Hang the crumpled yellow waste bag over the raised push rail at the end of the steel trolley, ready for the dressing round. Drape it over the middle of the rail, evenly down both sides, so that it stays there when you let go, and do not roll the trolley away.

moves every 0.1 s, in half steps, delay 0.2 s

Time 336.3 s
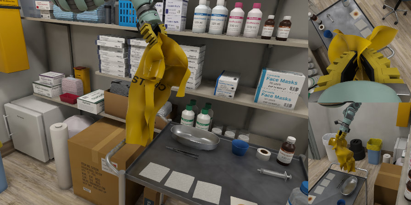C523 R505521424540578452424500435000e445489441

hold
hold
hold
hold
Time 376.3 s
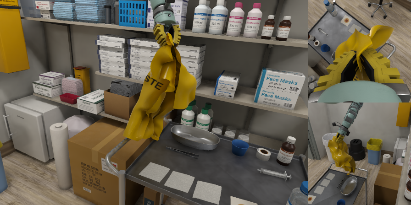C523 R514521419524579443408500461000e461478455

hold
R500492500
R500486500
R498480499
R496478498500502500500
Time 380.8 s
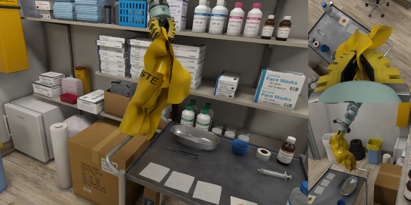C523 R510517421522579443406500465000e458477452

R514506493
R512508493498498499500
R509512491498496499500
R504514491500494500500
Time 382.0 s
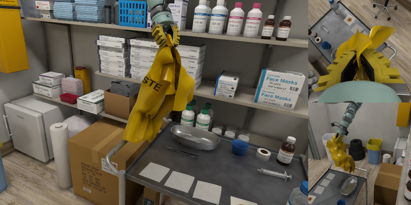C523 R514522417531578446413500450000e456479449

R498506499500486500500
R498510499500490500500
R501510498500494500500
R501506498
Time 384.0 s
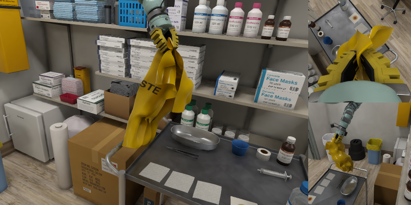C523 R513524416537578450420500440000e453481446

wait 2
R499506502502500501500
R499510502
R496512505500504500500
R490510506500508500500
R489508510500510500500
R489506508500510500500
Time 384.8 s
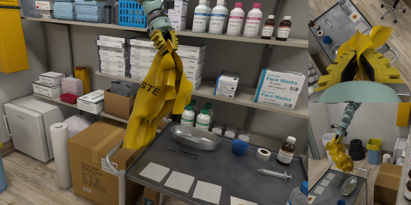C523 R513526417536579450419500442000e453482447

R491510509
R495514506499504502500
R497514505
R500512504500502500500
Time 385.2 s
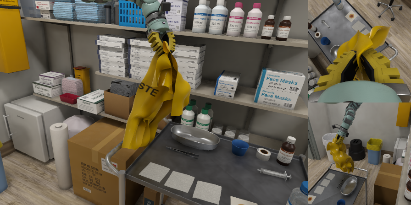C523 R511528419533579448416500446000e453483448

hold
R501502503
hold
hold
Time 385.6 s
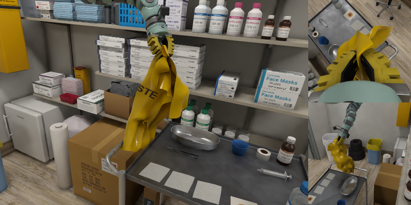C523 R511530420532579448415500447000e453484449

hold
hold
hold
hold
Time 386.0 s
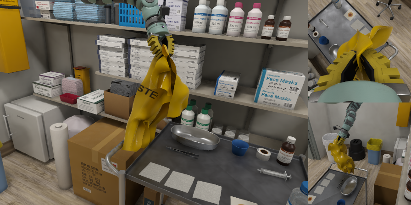C523 R511530420532579448415500447000e453484449

hold
hold
hold
hold
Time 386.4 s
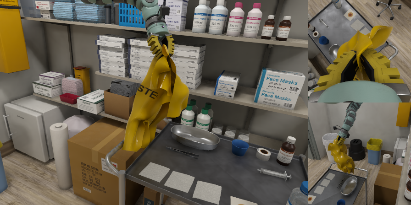C523 R511530420532579448415500447000e453484449

hold
R501508498
R500516496500498500500
R500522496500494500500
R501526494500492500500
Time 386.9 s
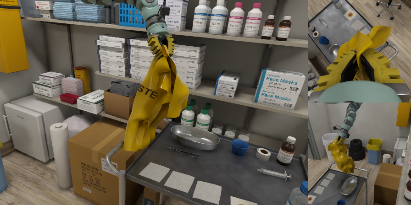C523 R511531419532579448415500447000e453484449

R501530494500494500500
R501528494500494500500
R500522496500494500500
R500518496500494500500
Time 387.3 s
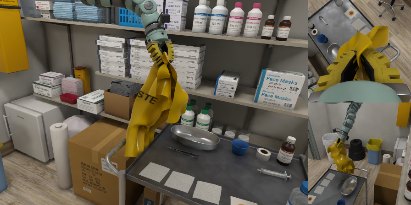C523 R511536418535579449417500444000e453487450

R501512498
hold
R502498501
hold
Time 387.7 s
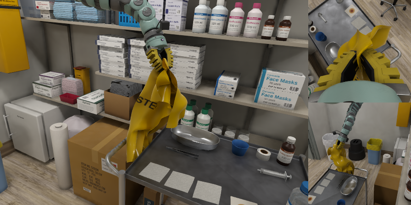C523 R511540417536579451419500441000e453488451

hold
hold
hold
hold
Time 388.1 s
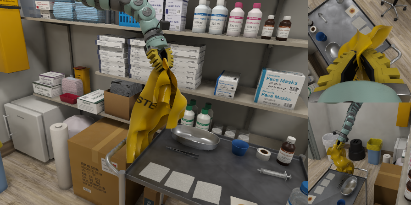C523 R511540417536579451419500441000e453488450

hold
hold
hold
hold
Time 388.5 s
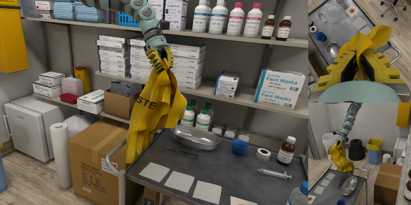C523 R511540417536579451419500441000e453488450

hold
hold
hold
hold
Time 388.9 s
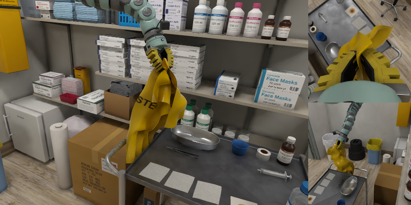C523 R511540417536579451419500441000e453488450

hold
hold
hold
hold
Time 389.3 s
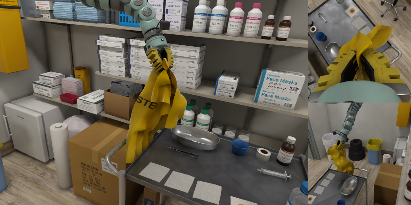C523 R511540417536579451419500441000e453488450

hold
hold
hold
hold
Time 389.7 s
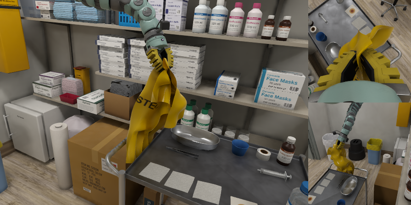C523 R511540417536579451419500441000e453488450

hold
R500504500
R500516500e497522496
R500534500e495542497
R500546500e498550499
R500544500e500546500
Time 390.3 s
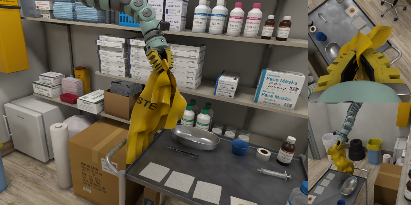C523 R511542417536579451419500441000e453492450

R500536500e500536500
R498520499
hold
hold
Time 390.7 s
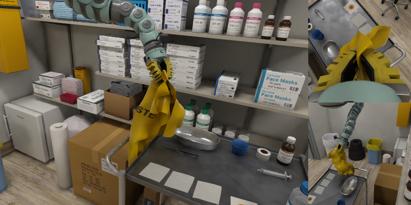C523 R511550417536579451419500441000e453499450

hold
hold
hold
hold
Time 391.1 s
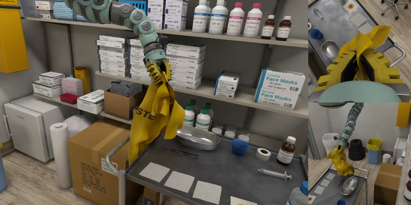C523 R511551417536579451419500441000e453499450

hold
hold
hold
hold
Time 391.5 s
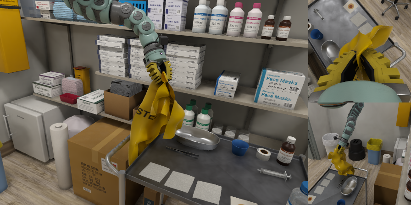C523 R511551417536579451419500441000e453499450

hold
hold
hold
hold
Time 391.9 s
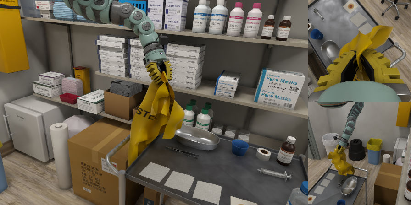C523 R511551417536579451419500441000e453499450

hold
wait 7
R497508501500498500500
R494514504500494500500
R488518506500492500500
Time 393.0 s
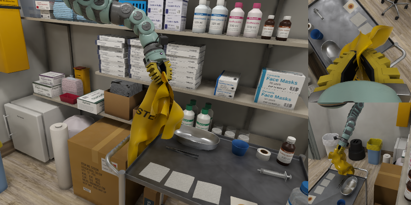C523 R511551417536579451419500441000e453499450

R488520506499490497500
R486524507500490500500
R486524507500490500500
R488522507500490500500
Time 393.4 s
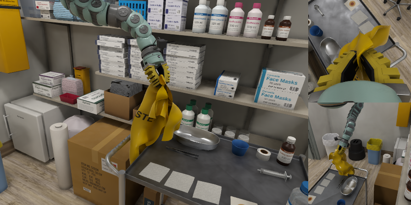C523 R509555418540579453423500436000e449502449

R486522507500490500500
R489518508500490500500
R491516505501492498500
R496508505
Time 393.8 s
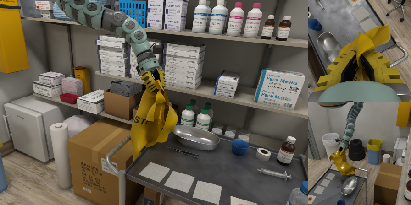C523 R506559420542579455428500431000e445505447

R497504501500498500500
hold
hold
hold
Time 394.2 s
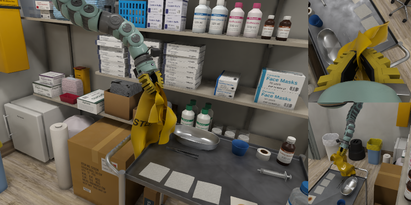C523 R505561421544579457430500429000e444506447

hold
hold
hold
hold
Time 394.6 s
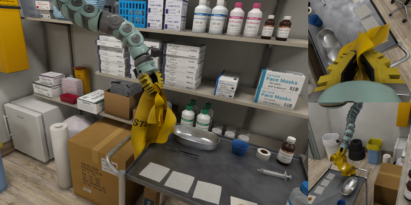C523 R505561421544579457430500429000e444506447

hold
hold
hold
hold
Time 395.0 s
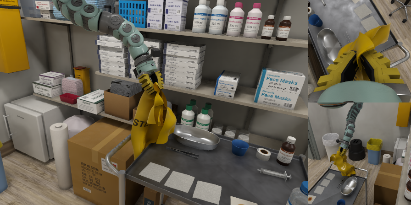C523 R505561421544579457430500429000e444506447

hold
hold
hold
hold
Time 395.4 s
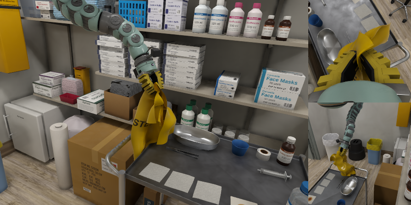C523 R505561421544579457430500429000e444506447

hold
hold
hold
hold
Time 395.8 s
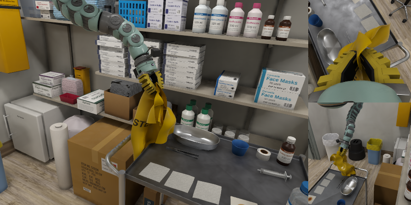C523 R505561421544579457430500429000e444506447

hold
hold
hold
hold
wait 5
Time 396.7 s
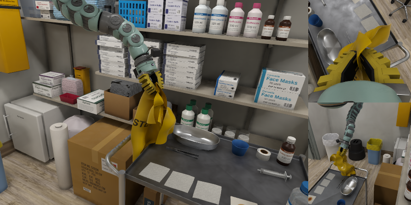C523 R505561421544579457430500429000e444506447

hold
hold
hold
hold
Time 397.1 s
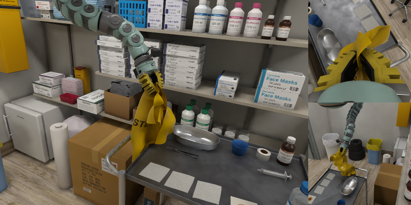C523 R505561420544579457430500429000e444506447

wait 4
R495504502500496500500
R489510504500494500500
R485518504500492500500
R485520504500490500500
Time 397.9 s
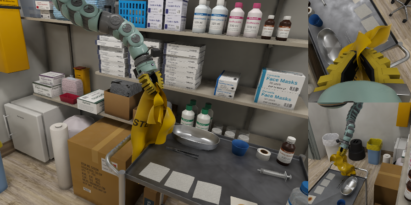C523 R504561421545579458431500427000e442506446

R485518504499488502500
R489512504500490500500
R495506502
R496504500
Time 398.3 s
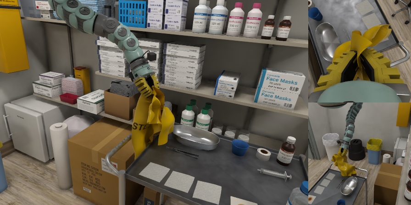C523 R501565422547579461437500423000e439508445

hold
R498500499
hold
R500506500e499508497
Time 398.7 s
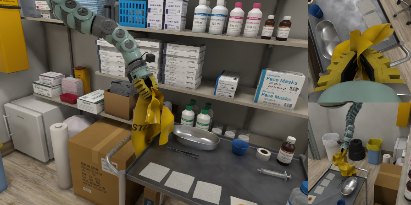C523 R501566422548579462438500422000e438508445

R500520500e498522499
R500532500e500534500
R500532500e500534500
R500524500e499526497
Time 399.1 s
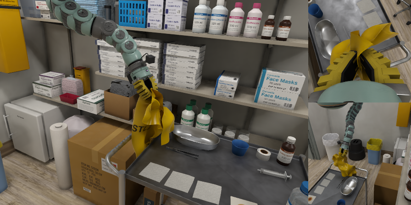C523 R501569422548579462437500422000e438512445

hold
hold
hold
hold
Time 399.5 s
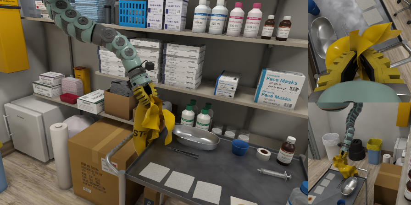C523 R501572422548579461437500422000e438516444

hold
hold
hold
hold
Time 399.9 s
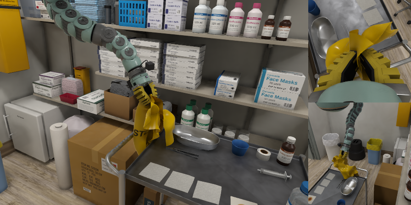C523 R501572422548579462438500422000e438516444

hold
hold
hold
hold
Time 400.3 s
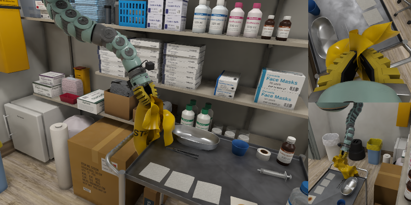C523 R501572422548579462438500422000e438516444

hold
hold
hold
hold
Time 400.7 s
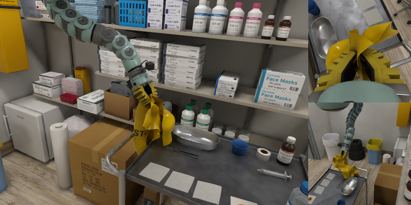C523 R501572422548579462438500422000e438516444

hold
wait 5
R497502501
R488506503500498500500
R474512508
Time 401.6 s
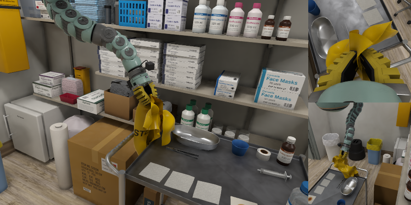C523 R501573422548579462438500422000e438516444

R463520509500496500500
R459524512500496500500
R455526510500496500500
R458524513500496500500
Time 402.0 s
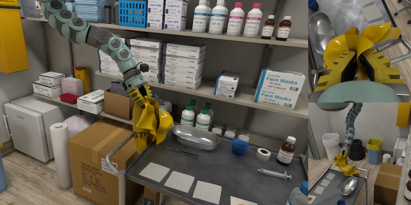C523 R493576424549579463439500420000e431518443

R458526513500496500500
R458530513
R460530514500496500500
R460530514
